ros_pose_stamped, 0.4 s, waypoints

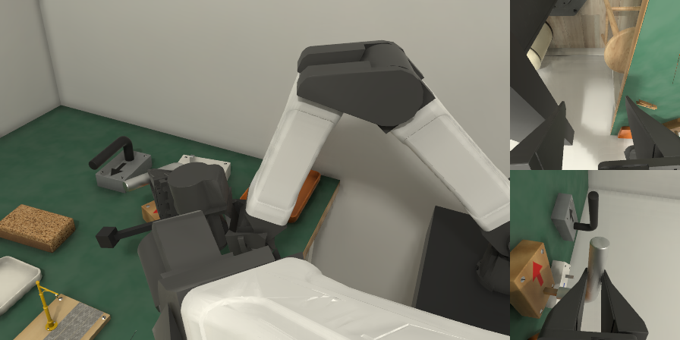R 604 -253 106, 70 -71 -10, 9 -5 99, 18. L 285 49 111, -5 -51 -86, 99 5 -9, 75. Camera 207 265 557, 32 -77 -56, -91 -40 4
right_pose: {position: {x: 0.6037, y: -0.2532, z: 0.1063}, orientation: {x: 0.682, y: 0.291, z: 0.247, w: 0.623}}
right_gripper: {position: 0.0181}
left_pose: {position: {x: 0.2846, y: 0.0494, z: 0.1105}, orientation: {x: 0.655, y: 0.707, z: -0.212, w: 0.159}}
left_gripper: {position: 0.0750}

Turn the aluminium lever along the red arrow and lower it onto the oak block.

right_pose: {position: {x: 0.6033, y: -0.2529, z: 0.0990}, orientation: {x: 0.682, y: 0.296, z: 0.245, w: 0.622}}
right_gripper: {position: 0.0081}
left_pose: {position: {x: 0.2846, y: 0.0495, z: 0.1106}, orientation: {x: 0.655, y: 0.707, z: -0.212, w: 0.159}}
